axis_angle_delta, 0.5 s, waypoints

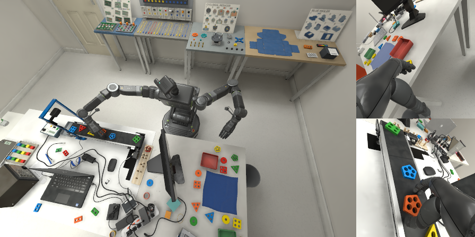R 555 -537 90, 0 0 -100, 59 81 0, 64, tips 15 7 124, 24 87 125, 6 87 125, -10 40 66, -21 39 60. L 247 471 74, 1 0 -100, -91 42 0, 96, tips 15 12 123, 21 -106 124, 4 -106 125, -13 -107 122, -28 -104 102. Base. Camera 782 261 1163, -44 -17 -88, -29 96 -3

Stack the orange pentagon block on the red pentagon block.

right position: 0.0 0.0 0.0; gripper: 3.1; thumb: 0.0 1.2 0.0; index: 0.0 -1.3 0.0; middle: 0.0 -1.2 0.0; ring: 0.0 0.0 0.0; little: 0.0 0.0 0.0
left position: 0.0 0.0 0.0; rotation: -0.98 0.18 0.05 0.1
base: 0.0 0.0 0.0
